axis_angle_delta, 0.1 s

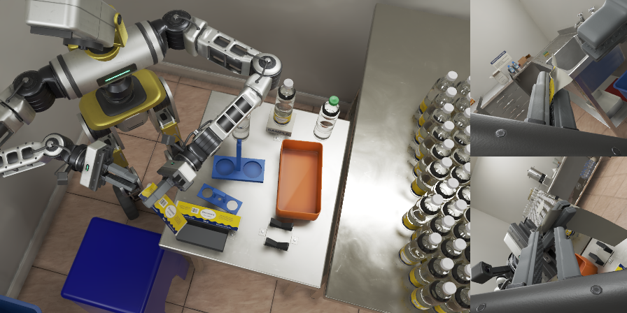R 450 -98 377, 82 57 -5, 35 -57 -74, 15. L 510 -81 362, 35 -94 0, -60 -22 -77, 2. Base. Camera 931 -81 1393, -37 21 -90, 49 87 0

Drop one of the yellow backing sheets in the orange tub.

right position: 0.0 -0.1 0.7; rotation: 0.18 0.86 -0.47 19.0
left position: 0.0 0.0 0.0; gripper: 0.0
base: 0.0 0.0 0.0
